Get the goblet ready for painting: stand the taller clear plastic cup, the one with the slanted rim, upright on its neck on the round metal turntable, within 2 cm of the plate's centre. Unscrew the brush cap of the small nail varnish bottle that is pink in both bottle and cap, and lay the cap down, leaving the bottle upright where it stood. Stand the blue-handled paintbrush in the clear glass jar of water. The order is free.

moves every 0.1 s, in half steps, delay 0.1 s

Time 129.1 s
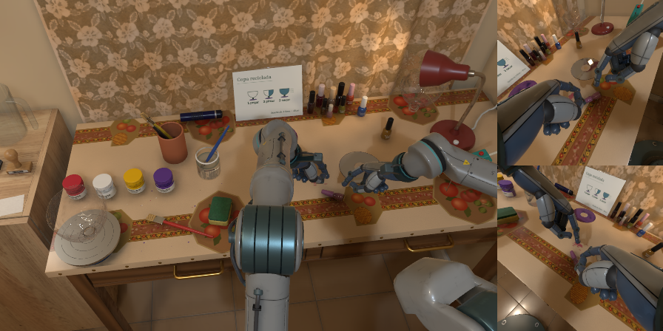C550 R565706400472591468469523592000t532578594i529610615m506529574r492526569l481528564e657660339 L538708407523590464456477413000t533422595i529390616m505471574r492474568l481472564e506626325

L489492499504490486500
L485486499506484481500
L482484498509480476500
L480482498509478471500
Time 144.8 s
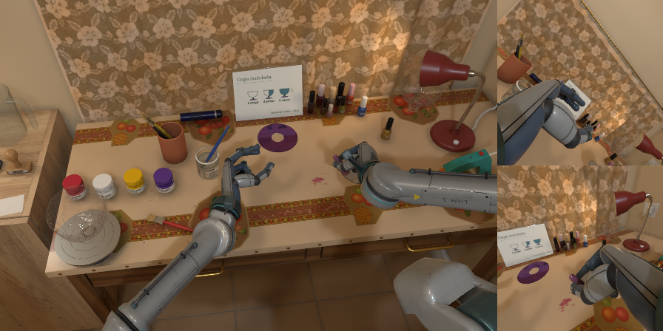C550 R554695422446571545559494580000t516537622i516562622m507533575r492529568l483531560e640645342 L505681411583499556556509418039t515480622i524425623m506425623r491469578l482468570e432690293

R509476507520506527500 L516502503
R510476509520506527500 L532506506
R508476510520506527500 L555510511
R508476510520506527500 L574512517
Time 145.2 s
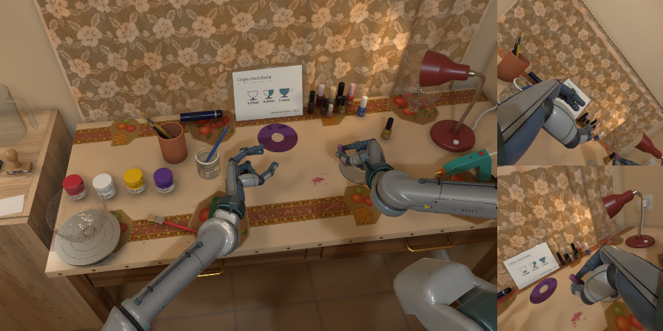C550 R555689424436551557564494577000t516537622i516562622m507533575r492530568l483531560e646649341 L509681411583499556556509418039t515480622i524425623m506425623r491469578l482468570e432689296

R508476510520508527500 L589514518501500502500
R507476508521506529500 L595516518
R507478508520506527500 L586514517
R508476510520506527500 L577512516501500502500
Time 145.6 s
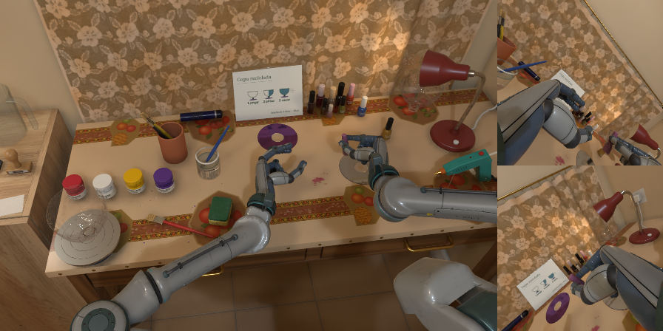C550 R557683427431528566568497573000t516537622i516562622m507533575r492530568l483531560e648653342 L527685415583499556556509418039t515480622i524425623m506425623r491469578l482468570e437679314

R505480509516504522500 L557508512
R504486505512504515500 L537506508
R501494502 L516504503
hold
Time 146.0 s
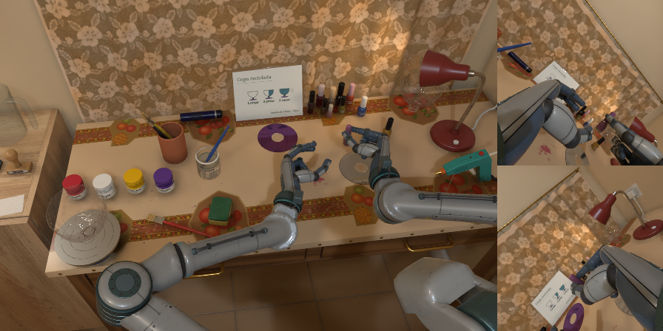C550 R558678429430509571571500570000t516537622i516562622m507533575r492530568l483531560e648656344 L540687418583500556556510418039t515480622i524425623m506425623r491469578l482468570e444674327

R500500500501500502500
hold
R500500500500500500500t500507498
L503500501i500499500
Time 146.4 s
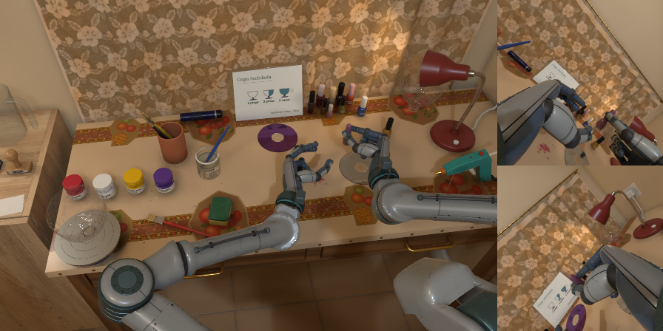C550 R558678429430507571571501570000t516537622i516562622m507533575r492530568l483531560e648656344 L540687418583500556556510418039t515480622i524425623m506425623r491469578l482468570e444674328

L511498509498500501500t500493499i500503500m500503500r500500498l501500499e509502514
L525498517t500498500i500502500m500501500r500500499l501500500e520494527
L539498527496500501500t500491498i499504500m500504499r500500498l501500499e532482538
L545500533t500502500i500501500m500499500r500500501l500500501e541482545
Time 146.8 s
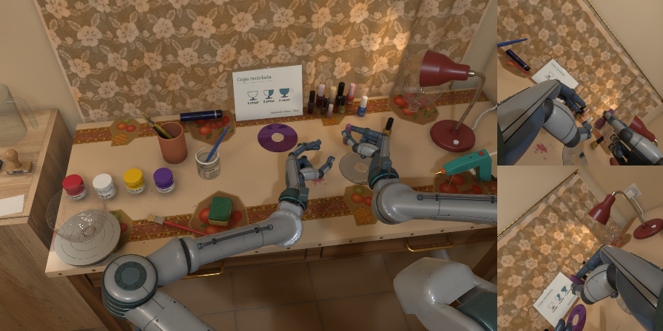C550 R558678429430507571572500570000t516537622i516562622m507533575r492530568l483531560e648656344 L543687420583500556556509417034t515476621i524427623m506427623r491469578l482468570e446673331

L548498536496500501500t500503501i500499500m500499500e545484546
L548498534496500501500i500499500
L539498527496500501500
L525498519r500500499
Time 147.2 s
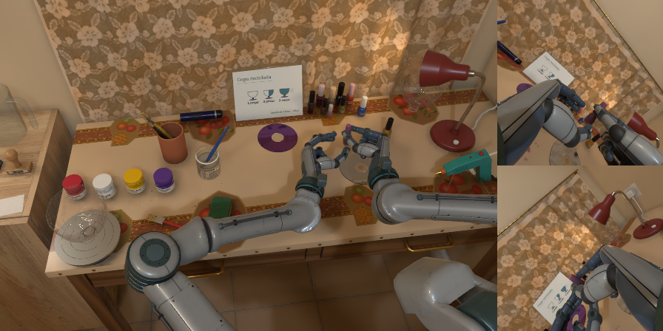C550 R558678429430507571572500570000t516537622i516562622m507533575r492530568l483531560e648656344 L553687427583503556555507417036t515478622i524427623m506427622r491469579l481468571e456669340

L513498508
hold
L500500500
hold
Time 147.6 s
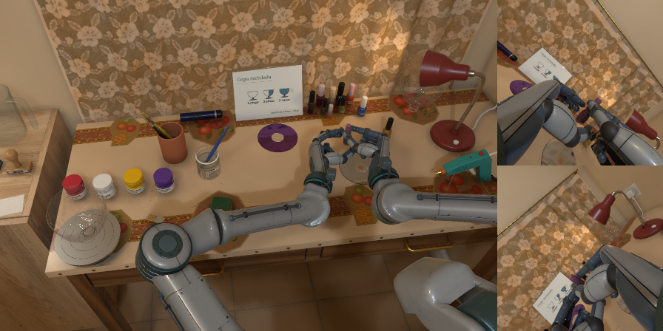C550 R558678429430507571572500570000t516537622i516562622m507533575r492530568l483531560e648656344 L557686430583504556555507417036t515478622i523427623m506427622r491469578l481468571e459668343

Lt500494500i500504500m500504500
L497500499499498498500
L497500497499498496500i500504500m500504500
L497500497499500496500t500496500i500504500m500504500
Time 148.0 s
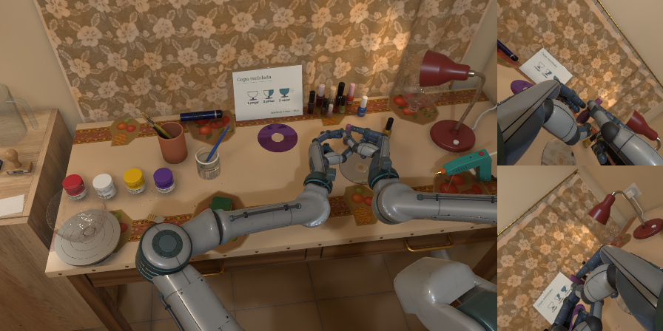C550 R558678429430507571572500570000t516537622i516562622m507533575r492530568l483531560e648656344 L557686429583503556556506417028t515473622i523431623m506430622r491469578l481468571e459668343

Lt500496500i500504500
L500500500t500496500i500504500m500504501
Lt500495500i500504500m500504501
Lt500495500i500504500m500504500
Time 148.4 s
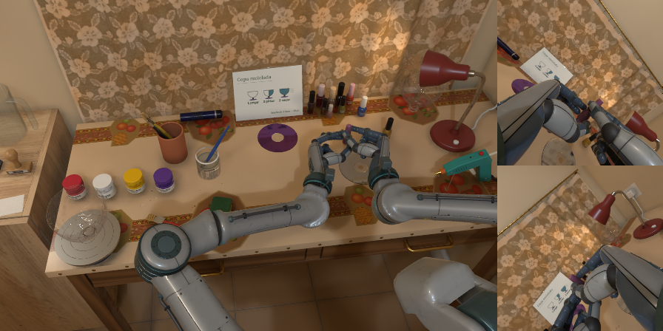C550 R558678429430507571572500570000t516537622i516562622m507533575r492530568l483531560e648656344 L557686429583502556556505417019t515469622i523435623m506435623r491469578l481468571e459669343

Lt500495500i500505500m500506500
Lt500500499i500504499m500501499
Lt500496498i500501500m500502499
Lt500490497i500502500m500504498r500501498l501500498
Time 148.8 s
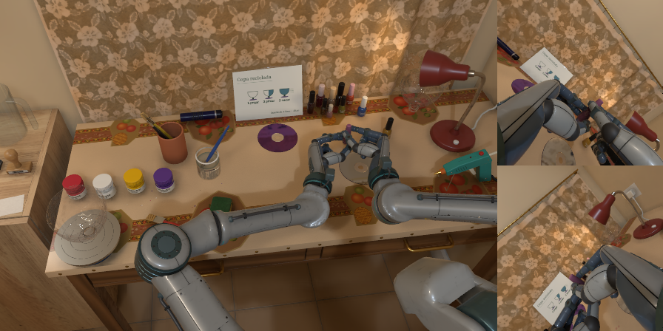C550 R558678429430507571572500570000t515537622i516562622m507533575r492530568l483531560e648656344 L557686429583502556556505417015t515468623i524439623m506437623r491469578l481468571e459669343

Lt501485495i499505499m500507498r500501496l502501496
Lt501485495i499507498m500508497r500501496
Lr500501496l502500496
Lr500501496l502500496
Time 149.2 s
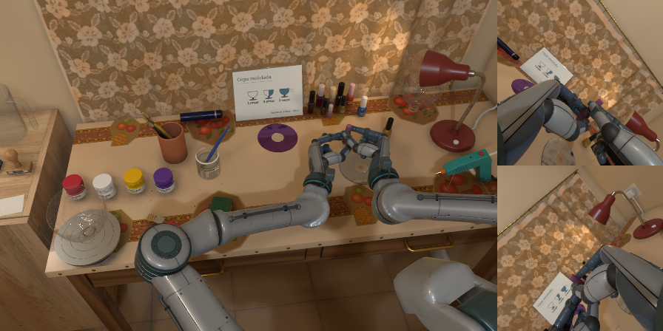C550 R558678429430507571572500570000t515537622i516562622m507533575r492530568l483531560e648656344 L557686429583502556556505417013t515466622i524439622m507437623r491470575l483469567e459669343

Lm499508497r500501496l501500496
Lr500501496l501501496
Lr500501496l500501496
Lr500501496l500500496
Lr500501496
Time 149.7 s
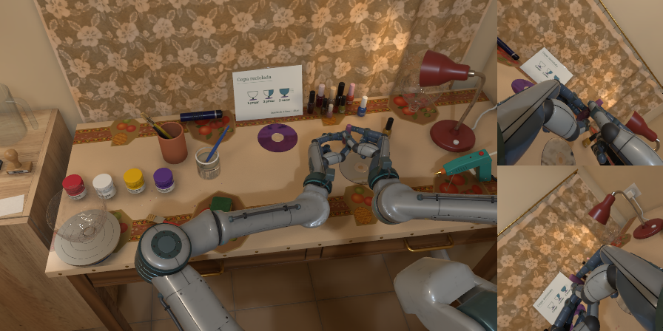C550 R558678429430507571572500570000t515537622i516562622m507533575r492530568l483531560e648656344 L557686429583502556556505417013t515466622i524439622m506437623r492471570l483470560e459669343

Lr500500496l501499498
Rt500506498i500497500
Rt500502499i500499500r500500499 Lr500500497
Rt500499500i500501500r500500499
Rt500497500i499503500r499500500
Rt500495500i499505501r499500500
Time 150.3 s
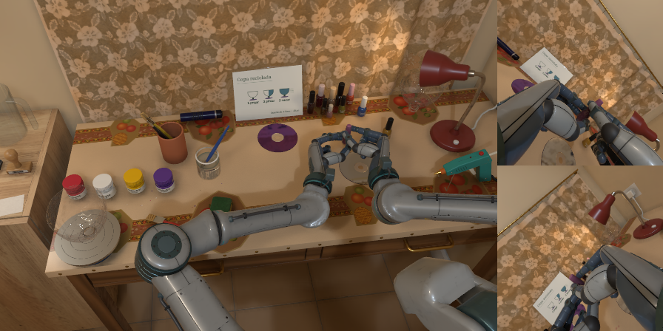C550 R558678429430507571572500570000t515536622i516563622m507533575r492530568l483531560e648656344 L557686429583502556556505417013t515466622i524439622m506437623r492472565l484469557e459669343

Rt500489500i499509501m500501504r500501503l500500504
Ri500505500m500500506r500500505l500501506
Rt500494500i500502500m500500506r500500505l500501505
Rm500501505r500500505l499501504
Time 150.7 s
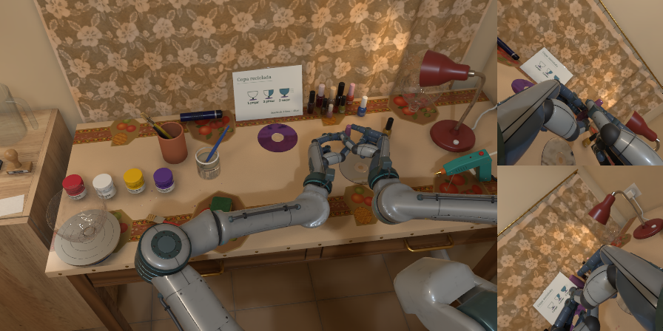C550 R558678429430507571572500570010t515526622i515570623m507533579r492530572l483531564e648656344 L557686429583502556556505417012t515466622i524439622m506437623r492472565l484469556e459669343

Rr500501503l500501502
Rm500501503r500501503l500501504
Rm500501502
R500500500499500498500m500501502l500500503
R500498500494500494500m500501501
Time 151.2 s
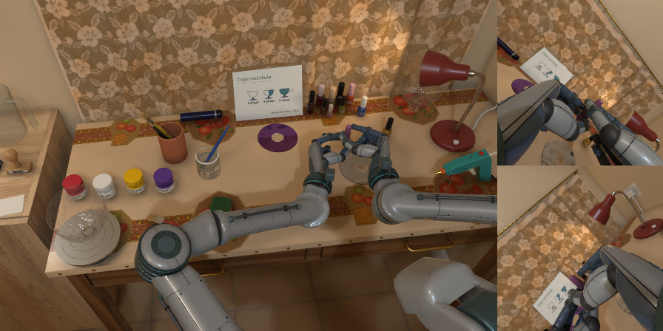C550 R558678429430507571572500570013t515525622i515570623m507534585r492531578l482532569e648656344 L557686429583502556556505417012t515466622i524439622m506437623r492472565l484469556e459669343

R501494502488498489500m499502501
R501492502483496482500
R501492502478496478500m500501501
R498490501475496477500
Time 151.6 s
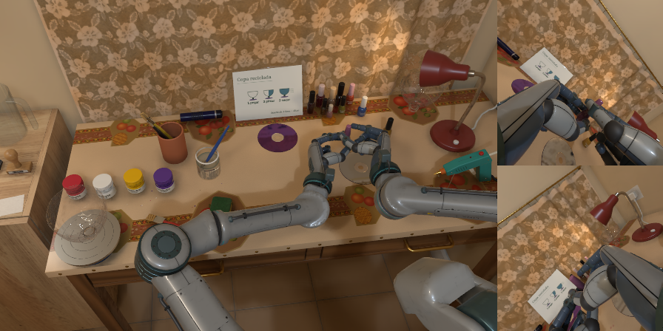C550 R558677429430518569571500571014t515525622i515570623m506536586r492531578l482532570e649653342 L557686429583502556556505417012t515466622i524439622m506437623r492472565l484469556e459669343

R496490501477496476500e492478488
R499490503476496474500e489480491
R499490503474496475500
R499490503475496477500
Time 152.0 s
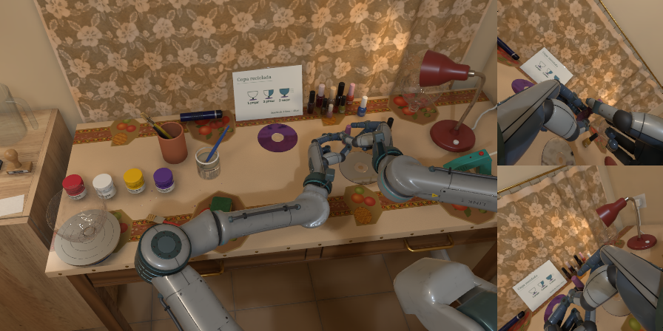C550 R558676429434543562569500573014t515525622i515570623m506536587r492531578l482532570e647648340 L557686429583502556556505417012t515466622i524439622m506437623r492472565l484469556e459669343

R496490501475496477500
R497490503474496475500
R497492503476494474500
R497492503477494476500
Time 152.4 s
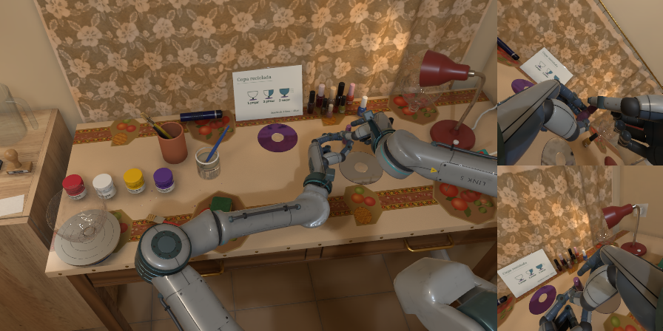C550 R558675429442565550567502574014t515525622i515570623m506536587r492531578l482532570e641643339 L557686429583502556556505417012t515466622i524439622m506437623r492472565l484469556e459669343

R497492503477494476500
R497492503478494474500 Lt502487495m500509496r500499498
R498492505480494473500
R498492505480494473500
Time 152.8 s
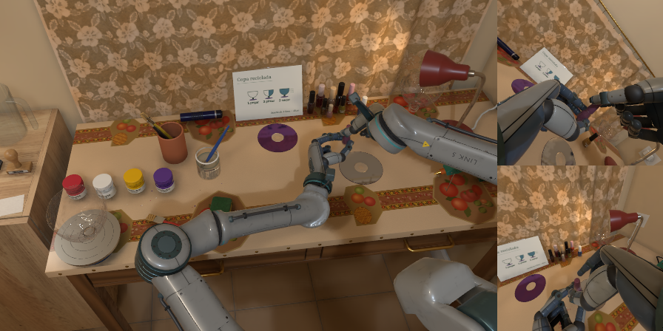C550 R557674429454582535564503577014t515525622i515570623m506536587r492531578l482532570e633639340 L557686429583502556556505417012t515466622i524439622m506437623r492472565l484469556e459669343

R497494503480492473500
R497494503480492473500
R496494506480494473500
R496494506480494473500
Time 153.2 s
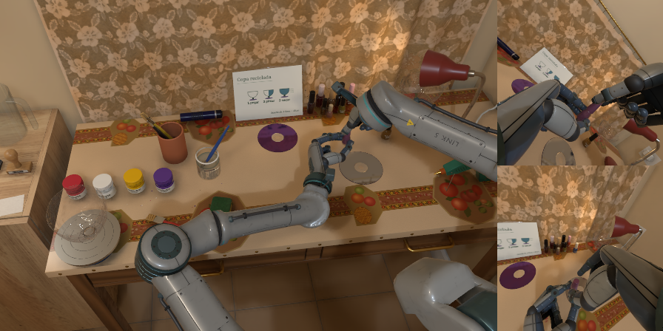C550 R557673430470594519560503580014t515525622i515570623m506536587r492531578l482532570e622637342 L557686429583502556556505417012t516466622i524439622m507438623r492471565l484468556e459669343

R495494504480492473500
R495494504480492473500
R497496503481492475500
R497498503485494480500
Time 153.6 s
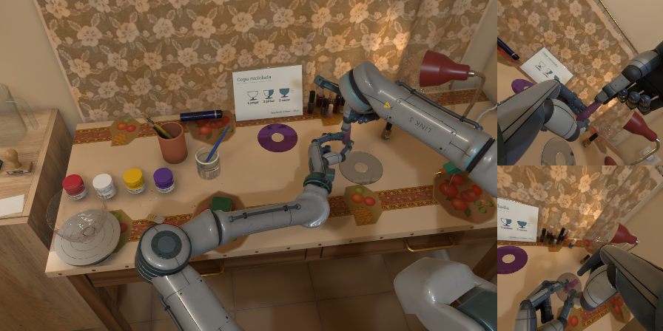C550 R557672430490599503557503582014t515525622i515570623m506536587r492531578l482532570e607637344 L557686429583502556556505417012t516466622i524439622m507438623r492471565l484468556e459669343

R497498503491496486500
R498498501495498491500
hold
hold
